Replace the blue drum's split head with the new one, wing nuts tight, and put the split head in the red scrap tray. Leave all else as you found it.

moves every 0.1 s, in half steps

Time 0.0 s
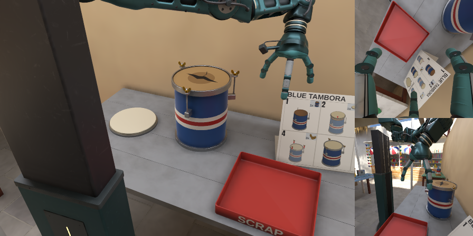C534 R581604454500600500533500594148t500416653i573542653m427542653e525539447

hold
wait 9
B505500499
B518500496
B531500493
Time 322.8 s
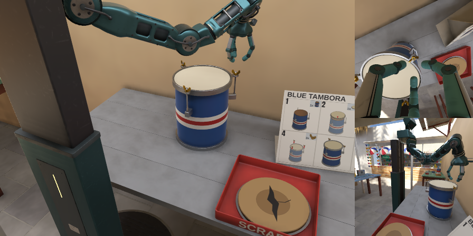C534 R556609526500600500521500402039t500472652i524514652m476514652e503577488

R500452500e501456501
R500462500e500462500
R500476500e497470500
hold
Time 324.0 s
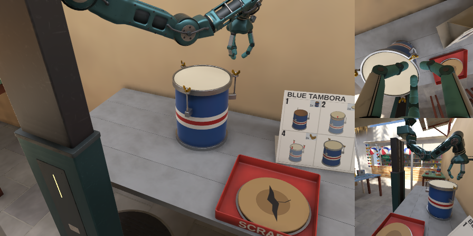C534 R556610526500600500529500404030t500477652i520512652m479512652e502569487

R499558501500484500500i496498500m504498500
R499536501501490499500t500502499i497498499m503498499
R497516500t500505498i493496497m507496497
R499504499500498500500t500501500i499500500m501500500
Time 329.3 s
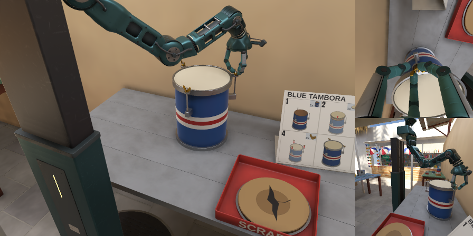C534 R557626528500600500430500428018t500482652i516509652m486508652e488587488

R501486501500490500500t500497500i503502500m497502499
R501480501i501501500
R501476501m497502501
R500478500m498501502
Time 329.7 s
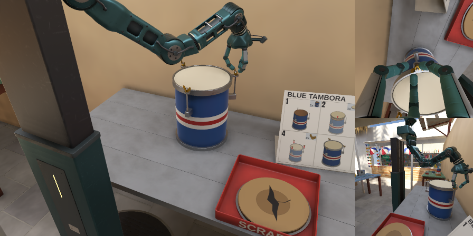C534 R558622529500600500435500424025t500479652i519511652m483510651e490586488

R500486500
hold
hold
hold
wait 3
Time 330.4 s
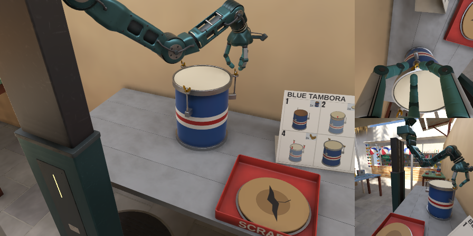C534 R558621529500600500435500424026t500479652i519511652m482510652e490585489

R499500499500482500500
R496500496500464500500
R494500494500444500500t500501500i499499500
R493500493500430500500i499500500
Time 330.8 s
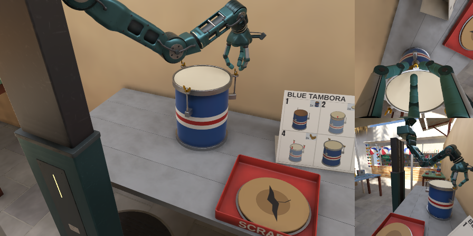C534 R557621528500600499455500411026t500479652i519511652m482510652e492584487

R493502490501422501500t500504499i496497498m505497498
R493502490501420501500t500501500i499500500m501500500
R493500490501420501500
R494502492501424499500i500500501m499500501
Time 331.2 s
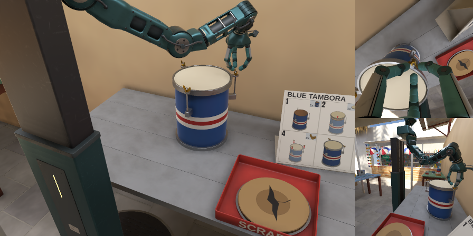C534 R555621526500600500512500401022t500481652i517510652m484509652e497578485

R494510494501440499500t500503499i497498499m503498499
R496518496500460500500t500501500i499499500m501499500
R497520497499480501500t500503499i496498498m504498498
R501518499t500499501i500500501m499500501
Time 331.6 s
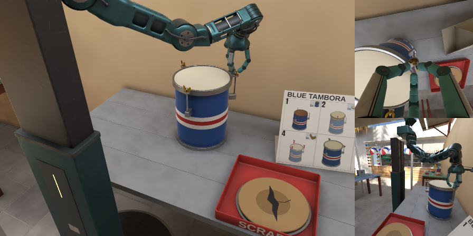C534 R554624525500600500542500409019t500482652i516509652m485509652e500573486

R500512500500500500500
hold
hold
hold
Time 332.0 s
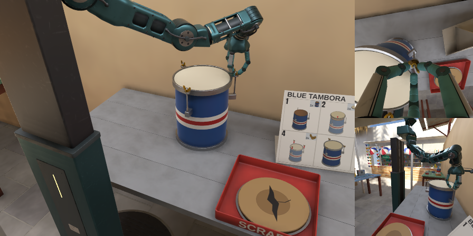C534 R554626525500600500543500410020t500482653i516509653m484509653e500573486

R501500501500514500500t500502499i498499499m502499499
R500500503500528500500t500508497i491495496m509495496
R499500501500532500500t500503500i498499500m502499500
R497498503500532500500t500505498i493496497m507496497
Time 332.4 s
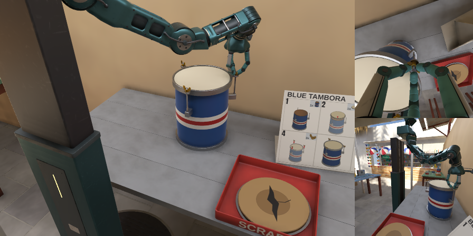C534 R554626525500600500529500404011t500486652i513508652m489506651e498577485

R499500501500532500500t500511494i484491490m513493492
R499500501500532500500t500512493i482490488m515491490
R499500501500532500500t500509495i484491490m509495494
R497500503500532500500i485491491
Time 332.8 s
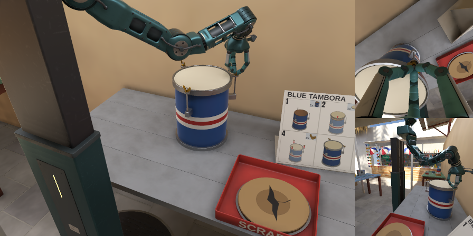C534 R554626525500600500508500400002t500490649i511507651m497502646e495581485

R497498503500532500500t500507497i486492492m505497497
R497498503500532500500
R497500503500532500500t500506497
R497500503500532500500t500505497i487493493m503498498
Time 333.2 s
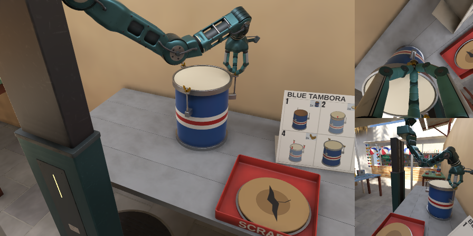C534 R554626526500600501482501402002t500490649i512507651m497502647e492585485

R497500503500532500500t500504498i489494494m502499499
R497500503500532500500t500503499i490494495m501500500
R499500504499532499500i490494495
R499500504497532500500t500502499i491495495m500500501
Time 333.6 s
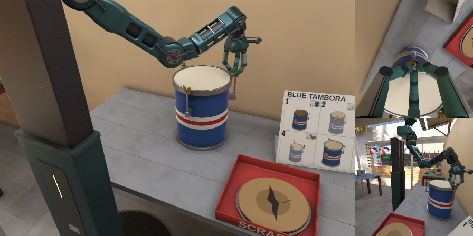C534 R554625526500600501459501409003t500490650i512507652m496502647e489588485

R499500504499532501500t500501500i492495496m499501501
R500500503500532500500t500499501i493496497m497502502
R500500503500532500500t500497501i494497497m496502502
R500500503500534500500i496497498m496502502
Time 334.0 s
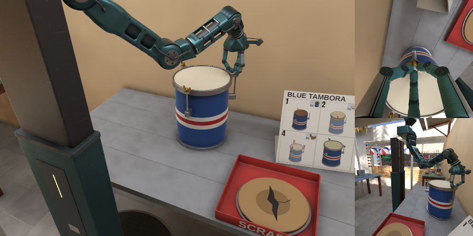C534 R554625527500600500439500420006t500490650i514508653m493504649e487589486

R500502503500534500500t500496501i496498498m496502502
R501500501500530500500
R500500500500520500500t500497501i494496497m499500500
Rt500499501i491495496m503498498
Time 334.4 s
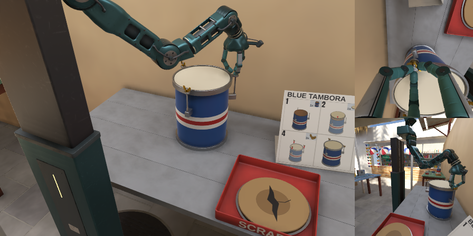C534 R554625527500600500425500433010t500490649i516509653m490506651e485590488

Ri489494495m505497497
Rt500501500i488493494m505497497
hold
Rt500499500i490494495m501499499
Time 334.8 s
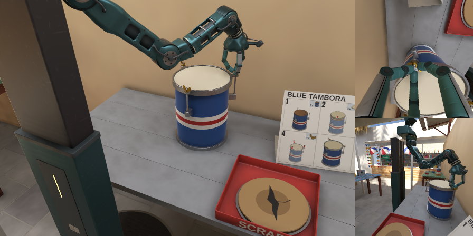C534 R554625527500600500425500434007t500491650i516509653m493504649e485590488

R499500499500498500500i491495496m500500501
R499500499500490500500t500496502i494497498m496502502
R499500499500484500500t500490503i500500499m491505503
R497498500500482500500t500489503i502501500m490506503
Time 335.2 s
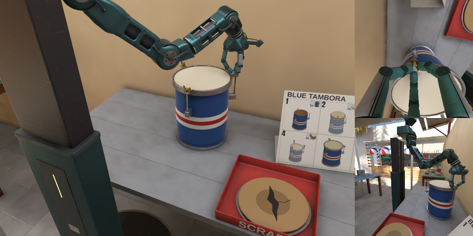C534 R554625527500600500431500428014t500487651i516509653m488507651e485590487

R497494500500486500500t500488503i503502500
R500484500t500491502m495503501
R500478500t500494501
R500476500t500499500
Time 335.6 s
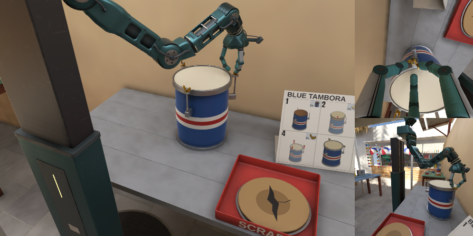C534 R553622527500600500434500425028t500476653i518511653m482511653e486589487

R497482500t500502500
R499490501
R500498500t500502500
hold
hold
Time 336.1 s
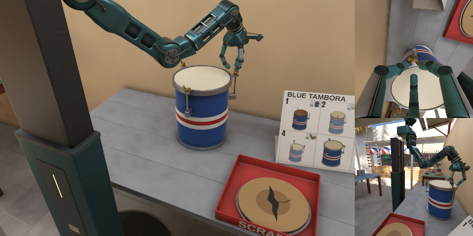C534 R553620527500600500434500425026t500479653i518511653m481511653e487589487

hold
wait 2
R501500501500484500500
R504500501500466497500m501500500
R507500499500448497500
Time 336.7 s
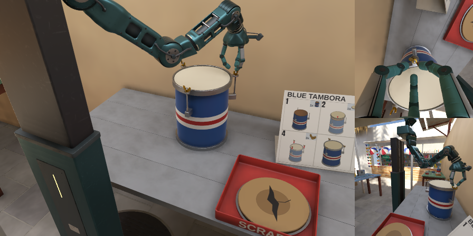C534 R554620527501600500443501418026t500479653i518511653m481511653e488588487

R508502497500432497500
R510500499500426497500
R510500499499424496500t500501500i499500500
R508500500500424494500
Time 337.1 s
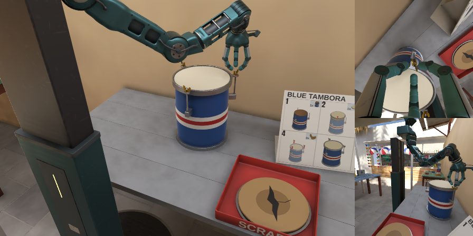C534 R556621527503600500492500400026t500479653i518511653m482510653e494582486

R508500500501426496500
R510500499500426497500
R510502499499430496500t500502499i499499499
R506510500500448497500i499499500m502499500
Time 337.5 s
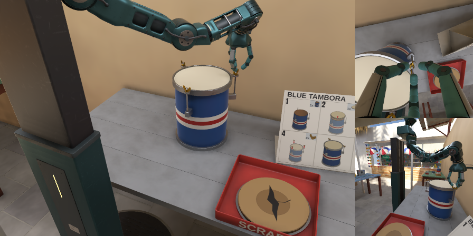C534 R557621527505600502540500408025t500480653i518510653m482510653e501572487

R503518500501466499500i498499500
R501520499500484500500t500503499i496497498m504497498
R500518500t500499500i499500499m501499499
R500510500499500499500t500500501i501500500m500500501
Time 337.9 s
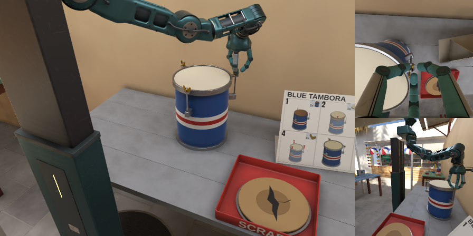C534 R558625527505600504558500419018t500482652i515509652m485509652e503567487

Rt500499501m499501501
hold
hold
R500500500501514501500t500503500i498499500m503498500
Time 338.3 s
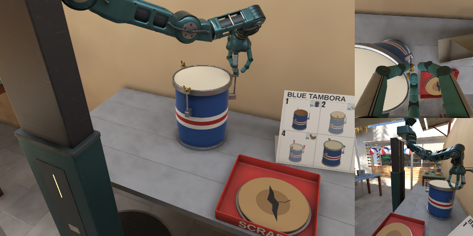C534 R558625527506600503557499418021t500481653i516509652m484509653e503567487

R499500499501526501500t500504498i497498498m504498498
R497502497501532501500t500512494i486492492m515491492
R500500497501532501500t500501500i499500500m501499500
R501500499500532503500t500507497i494496497m508495496
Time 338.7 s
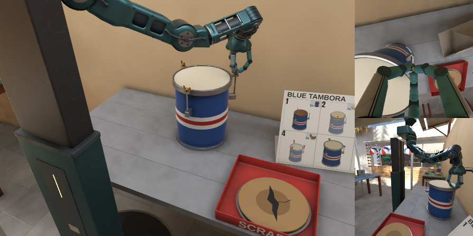C534 R558625526505600503540500408008t500485651i508505648m489506651e500574486

R501500499500532506500t500516492i488493493m517490489
R500502500500532506500t500521489i481489487m522487484
R501502501500532503500t500519490i488493492m519489487
R501500501499532501500t500516492i495497497m516490489
